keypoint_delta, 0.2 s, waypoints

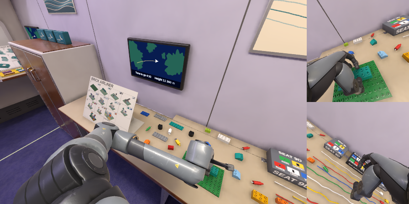R 650 411 30, 0 100 0, 57 0 82, 26, tips 17 17 107, 27 75 108, 6 44 75, -13 41 67. L 245 559 289, 19 96 -18, -43 -9 -90, 15, tips 18 -24 109, 26 -66 110, 6 -46 63, -14 -43 57. Base. Head 45 35. Camera 1394, 0 57 82, 100 0 0

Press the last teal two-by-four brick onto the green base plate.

R500500500497500497503500504t499499500i500501500m500500499r500500500 L501522498504501513492499487t500490496i499510495m500500499r500500500 B500500501
